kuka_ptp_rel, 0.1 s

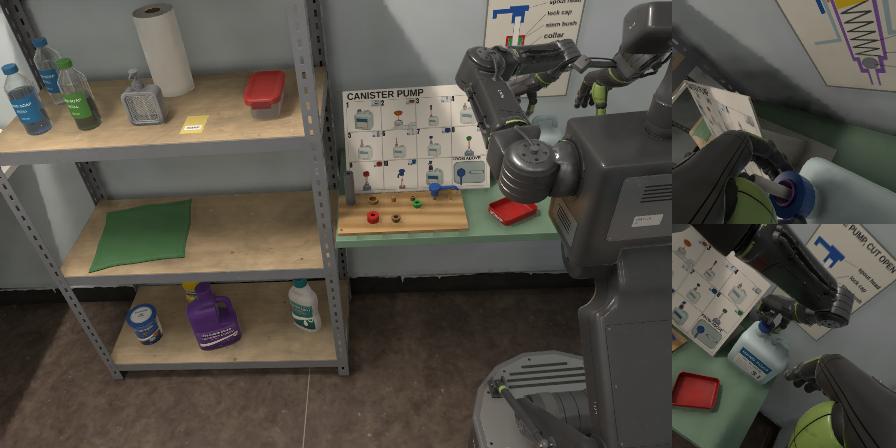R joints 126 15 -79 131 -84 98 -64, 281 2 1078, 0 1 -100, 100 0 0, 96, tips 15 -12 123, 21 106 124, 4 106 125, -13 107 122, -28 104 102. L joints 102 7 -107 74 74 -98 120, 570 65 927, -1 0 -100, -57 -82 1, 39, tips 15 -19 124, 24 -74 126, 6 -73 125, -10 -40 64, -21 -39 58. Torso joints 360. Base. Camera -793 560 1742, 76 3 -65, -4 -100 -9

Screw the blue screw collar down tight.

L: PTP_REL {A1 0.37, A2 3.02, A3 0.13, A4 4.25, A5 -2.69, A6 4.69, A7 -6.69}
L: GRIP(23.5)
L: SET_thumb({thumb_x -0.5, thumb_y -1.8, thumb_z -0.8})
L: SET_index({index_x -0.1, index_y 2.8, index_z -0.3})
L: SET_middle({middle_x -0.2, middle_y 1.9, middle_z -0.6})
L: SET_ring({ring_x 0.0, ring_y 0.0, ring_z -1.6})
L: SET_little({little_x 0.0, little_y -1.6, little_z -1.7})
